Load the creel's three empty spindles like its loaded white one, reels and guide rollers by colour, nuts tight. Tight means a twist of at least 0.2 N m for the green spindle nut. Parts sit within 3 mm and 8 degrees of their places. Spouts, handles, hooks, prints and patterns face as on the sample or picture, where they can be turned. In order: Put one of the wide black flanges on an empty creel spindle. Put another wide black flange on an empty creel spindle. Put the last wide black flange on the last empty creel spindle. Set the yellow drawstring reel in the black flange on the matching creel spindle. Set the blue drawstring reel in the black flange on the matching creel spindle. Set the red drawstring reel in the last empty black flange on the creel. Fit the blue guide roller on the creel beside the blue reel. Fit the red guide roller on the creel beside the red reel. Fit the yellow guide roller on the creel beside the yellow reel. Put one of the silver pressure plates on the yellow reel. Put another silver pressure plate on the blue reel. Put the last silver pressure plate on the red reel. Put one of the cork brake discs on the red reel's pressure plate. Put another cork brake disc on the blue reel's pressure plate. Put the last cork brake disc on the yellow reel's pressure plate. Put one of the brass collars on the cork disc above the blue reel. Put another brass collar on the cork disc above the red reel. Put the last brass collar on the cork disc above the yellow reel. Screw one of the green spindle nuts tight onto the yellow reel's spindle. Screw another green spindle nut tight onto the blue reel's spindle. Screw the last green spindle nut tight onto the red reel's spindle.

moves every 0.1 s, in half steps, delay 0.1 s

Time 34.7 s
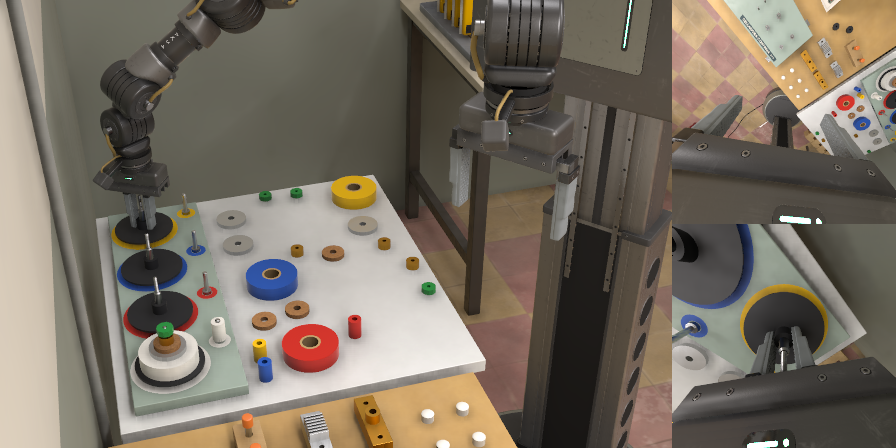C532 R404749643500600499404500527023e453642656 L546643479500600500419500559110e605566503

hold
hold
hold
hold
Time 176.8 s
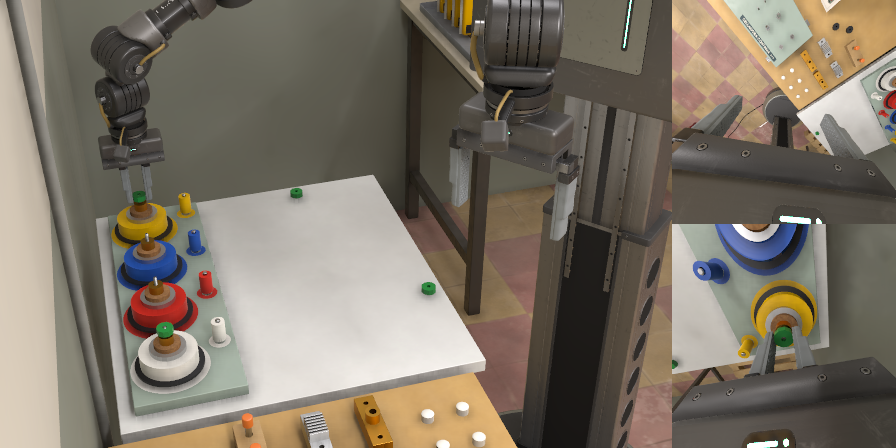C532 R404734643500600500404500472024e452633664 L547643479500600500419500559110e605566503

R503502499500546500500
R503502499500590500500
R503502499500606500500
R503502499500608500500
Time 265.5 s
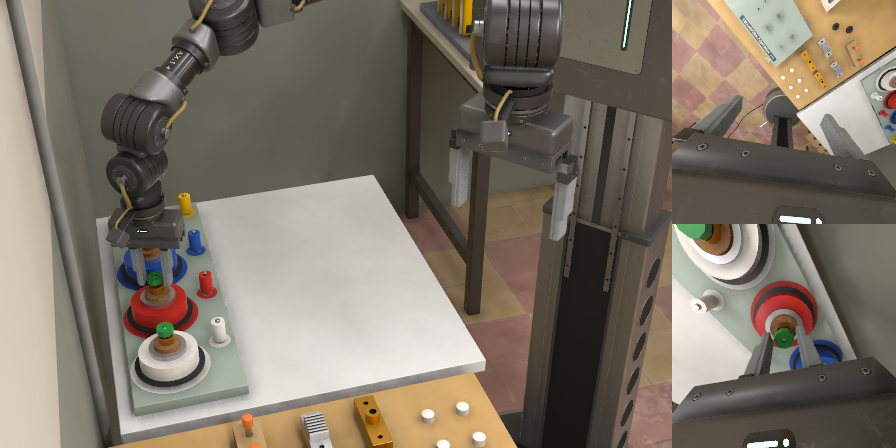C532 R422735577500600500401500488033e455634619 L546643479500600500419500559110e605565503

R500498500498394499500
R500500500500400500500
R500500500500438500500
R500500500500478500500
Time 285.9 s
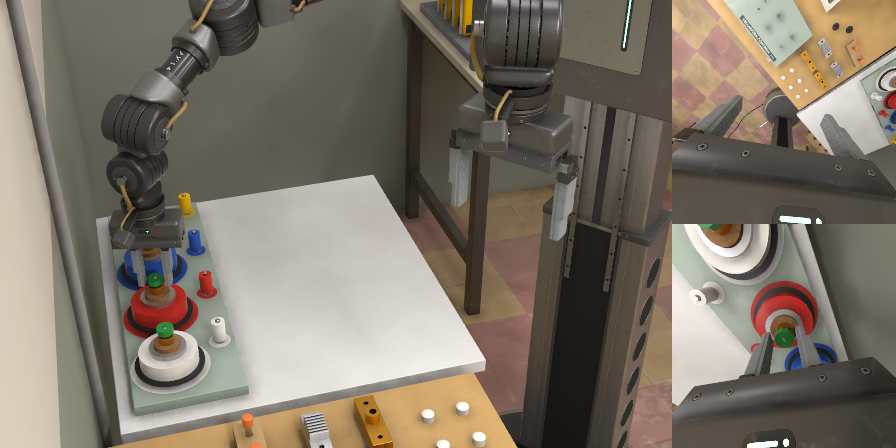C532 R422735578500600500402500479033e455635620 L546643479500600500419500559110e605566503

R500498500500392500500
R502500501500400500500
R500500500500436500500
hold
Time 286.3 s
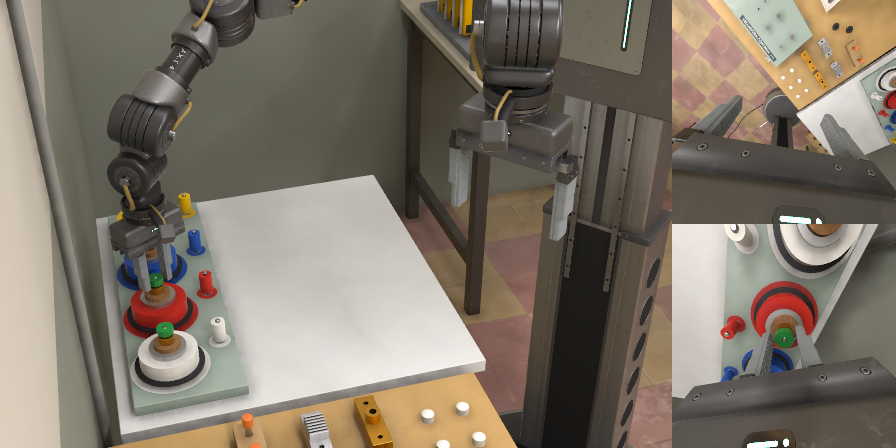C532 R422735578500600500437500422033e455632618 L546643479500600500419500559110e605566503

hold
hold
R500500500500504500479
R500500500500512500500
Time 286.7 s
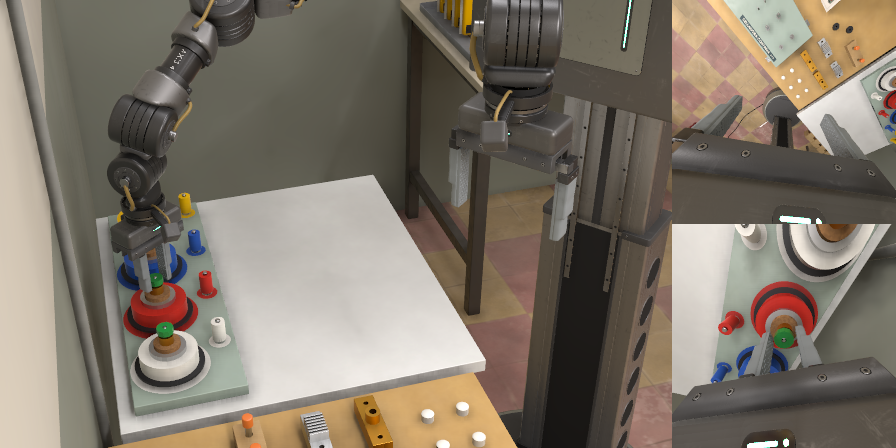C532 R422735577500600500437500422033e455632618 L546643479500600500419500559110e605566503

R502498501500548500500
R502498501500586500500
R502498501500606500500
R502498501500608500500
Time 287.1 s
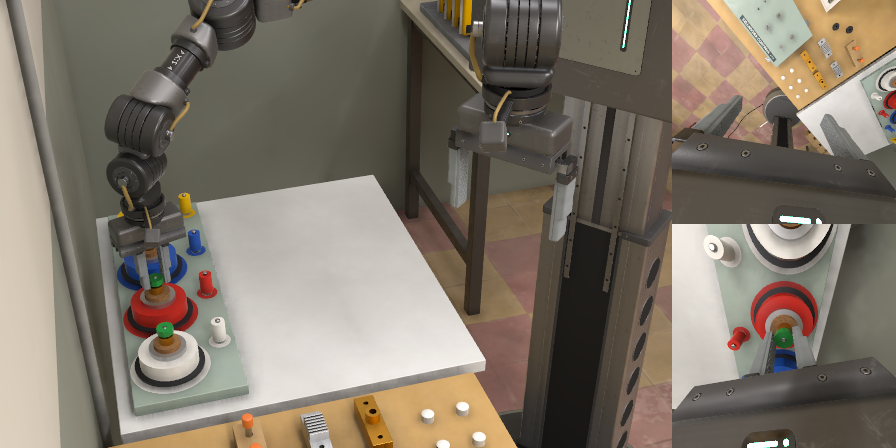C532 R422735577500600500410500456025e455633619 L546643479500600500419500559110e605566503

R502498501500608500500
R502498501502608501500
R502498501502610501500
R502498501500610500500
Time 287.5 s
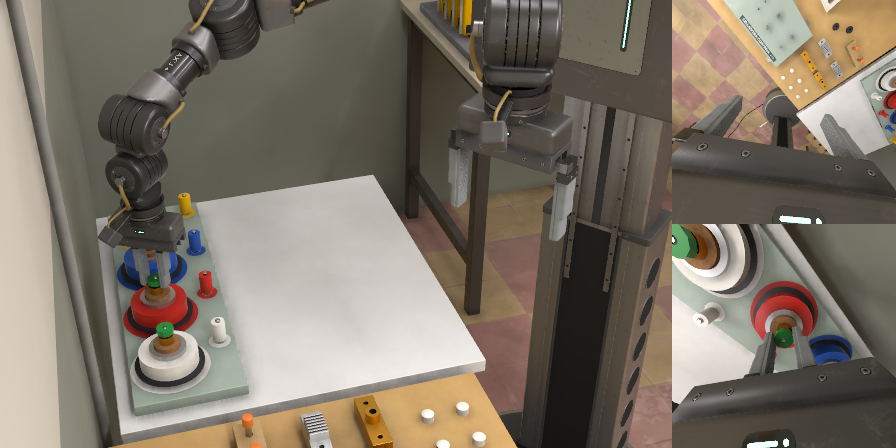C532 R422735578500600500411500545024e455638620 L546643479500600500419500559110e605566503

R502498501499608502500
R502498501500606500500
R503498499500608500500
R503498499500604500500
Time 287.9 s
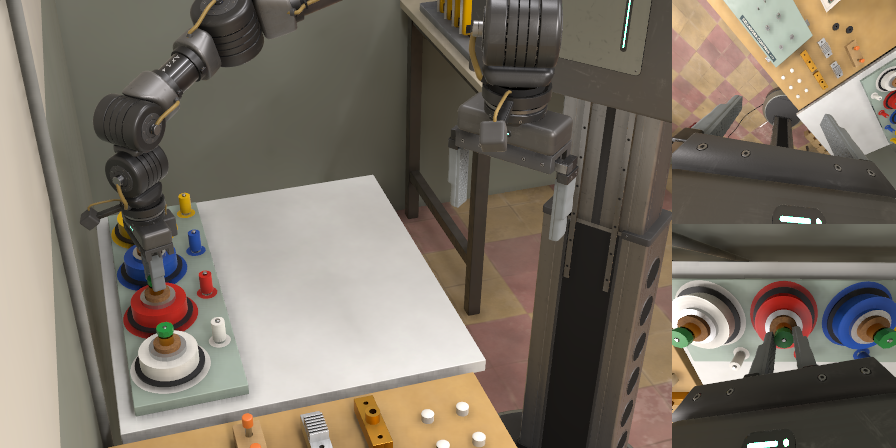C532 R422735578500600500470500595024e456642621 L546643479500600500419500559110e605566503

R503498499500578500500
R502498501500552500500
R502498501500540500500
R502498501500496500500
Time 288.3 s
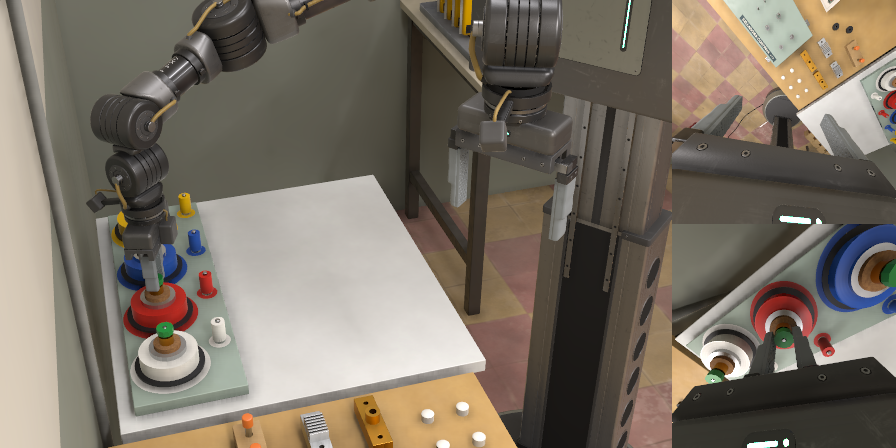C532 R422735578500600500516500599025e456644622 L546643479500600500419500559110e605566503

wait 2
R500498500500500500500
hold
R500498500500504500500
R500498500500538500500
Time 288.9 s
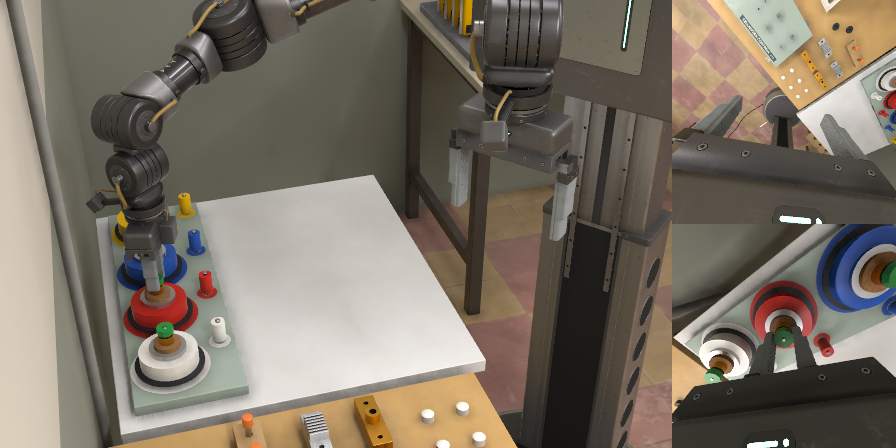C532 R422735578500600500507500600024e456644622 L546643479500600500419500559110e605566503

R500498500500578500500
R500498500500568500500
R500498500500530500500
hold
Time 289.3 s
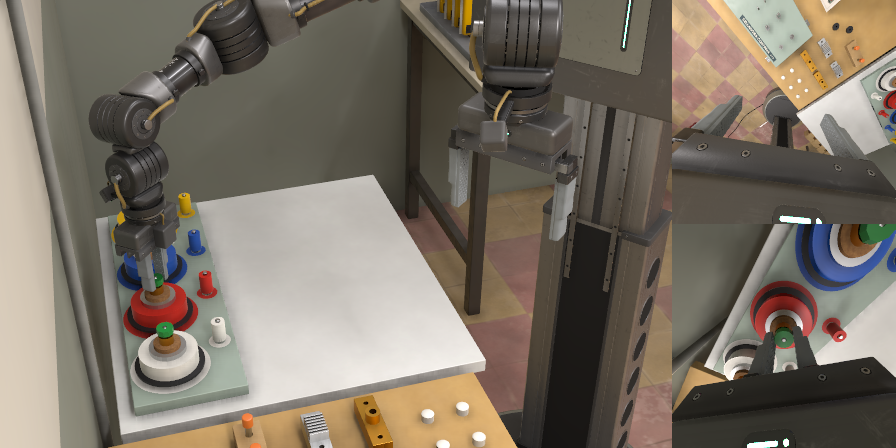C532 R422735578500600500545500589025e457645622 L546643480500600500419500559110e605566503

hold
R500500500500546500500
R500500500500586500500
R503500499500564500500
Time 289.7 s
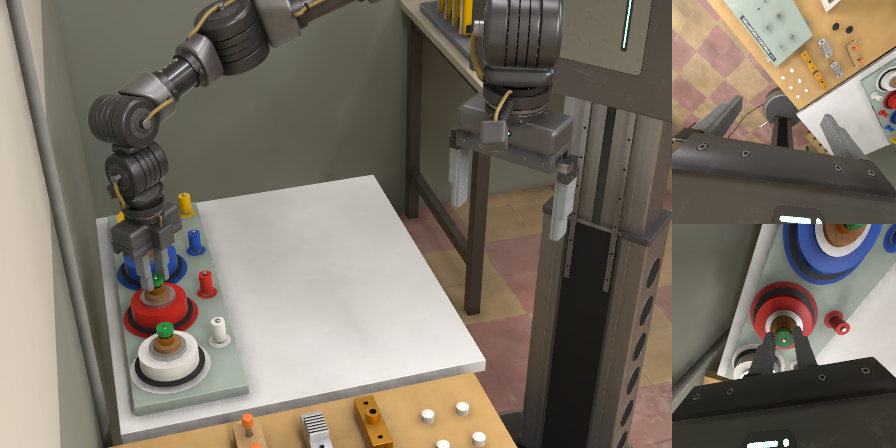C532 R422735578500600500571500570025e457646622 L546643479500600500419500559110e605566503

R501500498500522500500
hold
hold
R500500500500502500510
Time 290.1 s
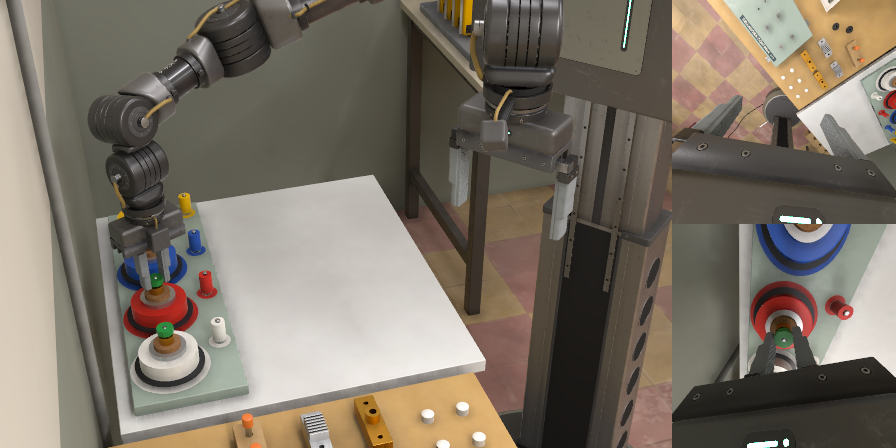C532 R422735578500600500577500563024e457647622 L546643480500600500419500559110e605566503

R500500500500502500509
hold
hold
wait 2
R502478501500500500540
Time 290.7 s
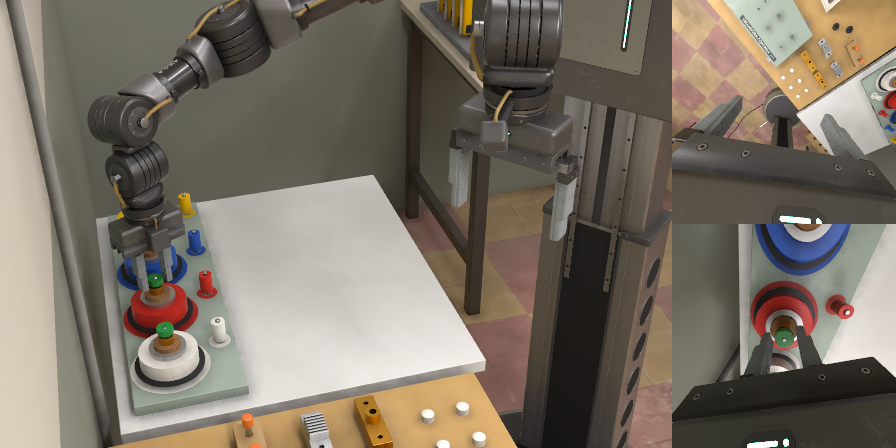C532 R422735577500600500578500563033e457647622 L546643479500600500419500559110e605566503

R502456501500500500540
R512432504500500500540e479454532
R529420508500500500540e474438547
R560432519500500500540e475446559
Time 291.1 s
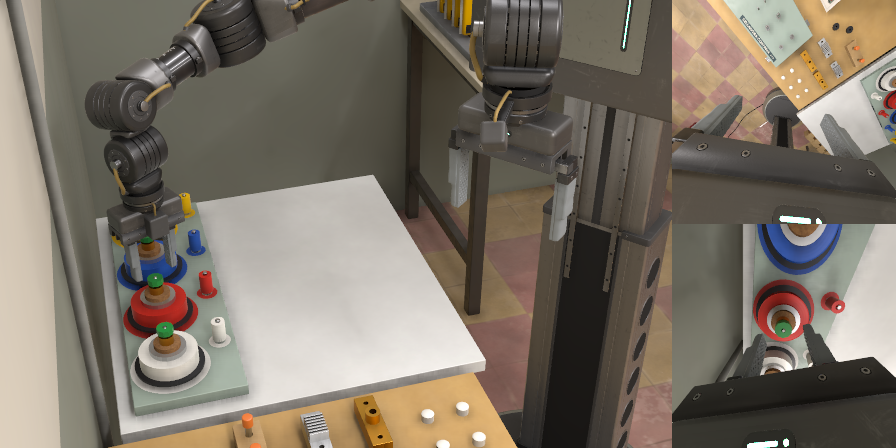C532 R423724578500600499578501563067e453638629 L546643479500600500419500559110e605566503

R586456526500500500537e481454564
R597478529e486462554
R596490527501500498500e492466538
R575494520e495472522
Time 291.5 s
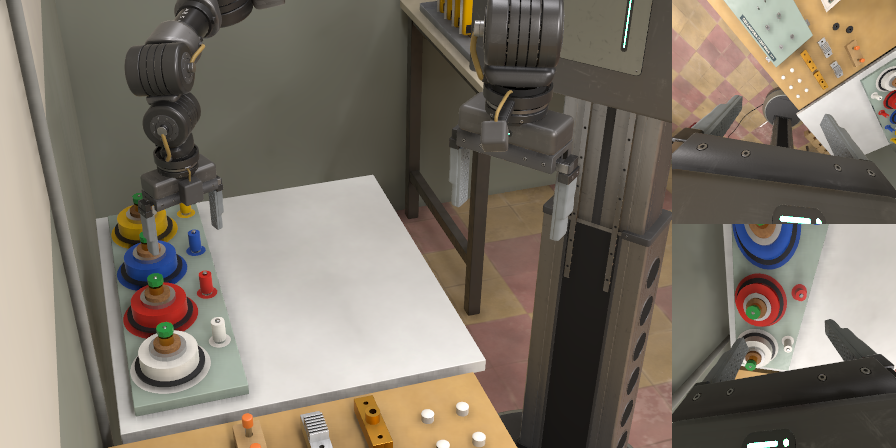C532 R441716583499600499578501563110e450629641 L546643480500600500419500559110e605566503

R552496513e497480510
R526500506e498486504
R510500503e499496497
hold
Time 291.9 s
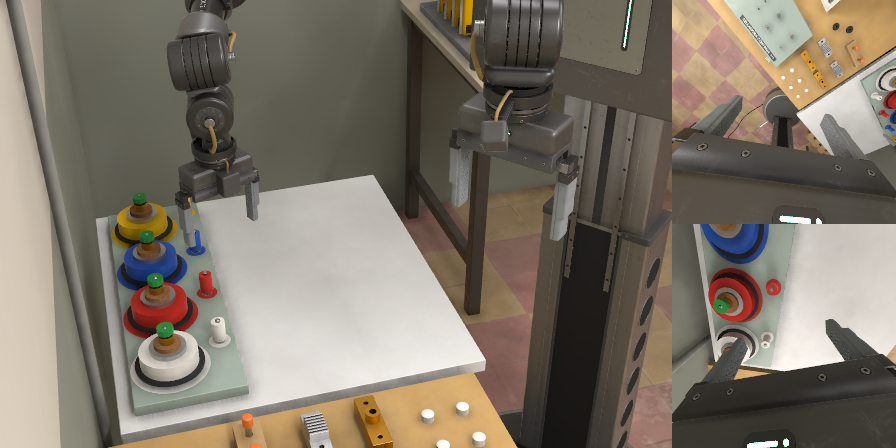C532 R451715586499600500578501563110e450626642 L546643479500600500419500559110e605566503

R500500500
hold
hold
hold
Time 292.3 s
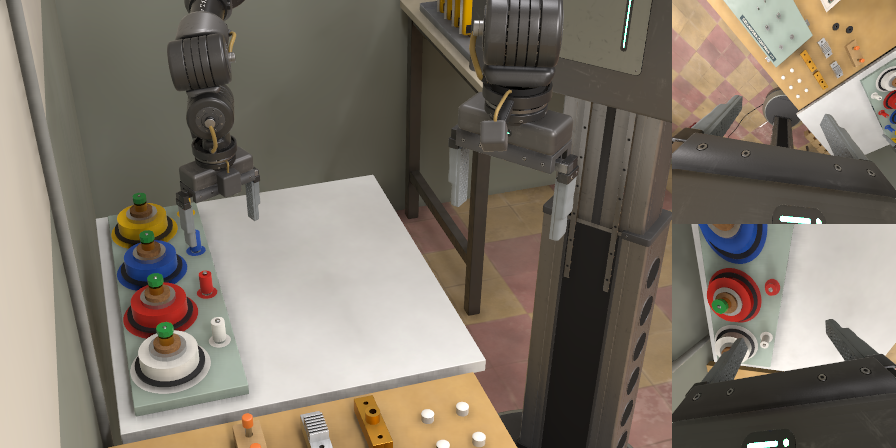C532 R451715586500600500578500563110e450626642 L546643480500600500419500559110e605566503

hold
hold
hold
hold
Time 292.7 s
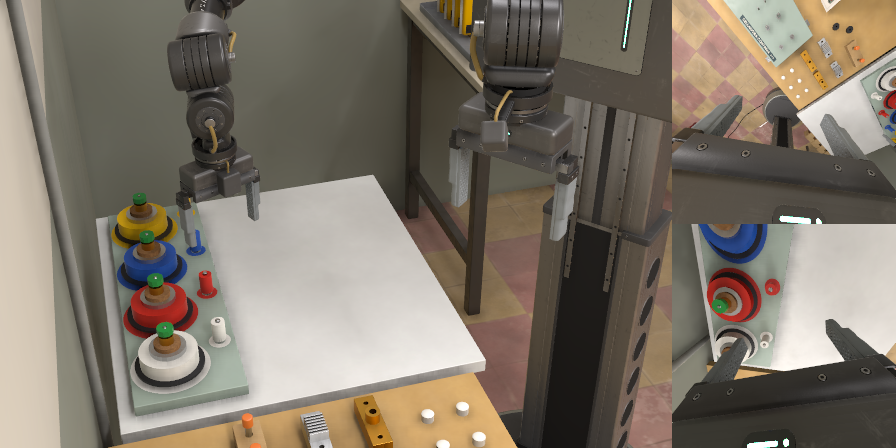C532 R451715586500600500578500563110e450626642 L546643479500600500419500559110e605566503

hold
hold
hold
hold
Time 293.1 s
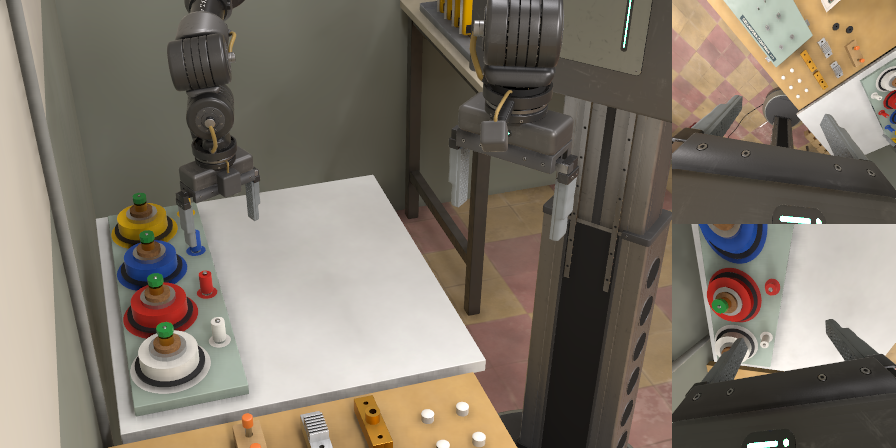C532 R451715586500600500578500563110e450626642 L546643479500600500419500559110e605566503

done
